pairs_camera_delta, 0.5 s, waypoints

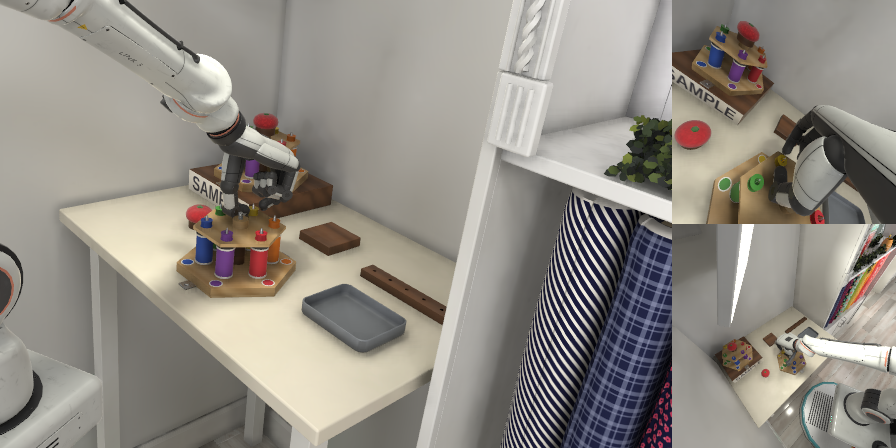R -146 -18 1217, -7 89 44, 73 -26 64, 14, tips 25 40 155, 26 87 156, 9 63 91, -14 60 81, -31 58 73. Camera 587, 12 -91 -41

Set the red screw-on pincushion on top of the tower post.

position x=+4 y=-23 z=-10 grip=-1 thumb thumb_x=+0 thumb_y=+3 thumb_z=+0 index index_x=+0 index_y=+3 index_z=+0 middle middle_x=-1 middle_y=-1 middle_z=+14 ring ring_x=+0 ring_y=-2 ring_z=+9 little little_x=+2 little_y=-4 little_z=+9
